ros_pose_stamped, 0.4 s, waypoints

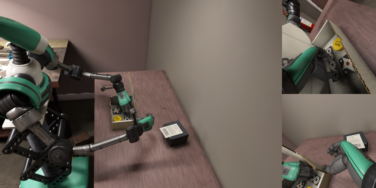R 608 -162 1002, -8 87 -49, 100 9 0, 43, tips 14 19 125, 21 77 126, 4 77 126, -13 78 121, -28 80 109. L 538 15 890, 29 1 -96, -9 100 -2, 41, tips 15 -19 124, 21 -74 125, 4 -75 125, -13 -76 122, -28 -78 110. Base. Camera 404 -933 1805, 18 76 -63, 98 -19 6
right_pose: {position: {x: 0.6080, y: -0.1617, z: 1.0020}, orientation: {x: -0.581, y: -0.638, z: -0.341, w: 0.372}}
right_gripper: {position: 0.0434}
right_thumb: {thumb_x: 0.0141, thumb_y: 0.0187, thumb_z: 0.1245}
right_index: {index_x: 0.0212, index_y: 0.0771, index_z: 0.1256}
right_middle: {middle_x: 0.0044, middle_y: 0.0772, middle_z: 0.1258}
right_ring: {ring_x: -0.0126, ring_y: 0.0778, ring_z: 0.1214}
right_little: {little_x: -0.0275, little_y: 0.0799, little_z: 0.1091}
left_pose: {position: {x: 0.5385, y: 0.0154, z: 0.8896}, orientation: {x: -0.047, y: 0.988, z: -0.001, w: 0.147}}
left_gripper: {position: 0.0406}
left_thumb: {thumb_x: 0.0152, thumb_y: -0.0188, thumb_z: 0.1240}
left_index: {index_x: 0.0208, index_y: -0.0737, index_z: 0.1249}
left_middle: {middle_x: 0.0039, middle_y: -0.0750, middle_z: 0.1250}
left_ring: {ring_x: -0.0125, ring_y: -0.0762, ring_z: 0.1216}
left_little: {little_x: -0.0278, little_y: -0.0784, little_z: 0.1095}
base: {forward: 0.0000, left: 0.0000, turn_left: 0.000}

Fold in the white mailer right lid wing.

right_pose: {position: {x: 0.5842, y: -0.1299, z: 1.0006}, orientation: {x: -0.582, y: -0.641, z: -0.337, w: 0.370}}
right_gripper: {position: 0.0497}
right_thumb: {thumb_x: 0.0155, thumb_y: 0.0141, thumb_z: 0.1242}
right_index: {index_x: 0.0212, index_y: 0.0768, index_z: 0.1257}
right_middle: {middle_x: 0.0044, middle_y: 0.0776, middle_z: 0.1259}
right_ring: {ring_x: -0.0126, ring_y: 0.0781, ring_z: 0.1215}
right_little: {little_x: -0.0275, little_y: 0.0802, little_z: 0.1091}
left_pose: {position: {x: 0.5382, y: 0.0172, z: 0.8715}, orientation: {x: -0.046, y: 0.989, z: 0.015, w: 0.137}}
left_gripper: {position: 0.0476}
left_thumb: {thumb_x: 0.0153, thumb_y: -0.0186, thumb_z: 0.1240}
left_index: {index_x: 0.0238, index_y: -0.0879, index_z: 0.1271}
left_middle: {middle_x: 0.0039, middle_y: -0.0752, middle_z: 0.1250}
left_ring: {ring_x: -0.0126, ring_y: -0.0760, ring_z: 0.1215}
left_little: {little_x: -0.0277, little_y: -0.0782, little_z: 0.1096}
base: {forward: -0.0001, left: -0.0001, turn_left: 0.000}
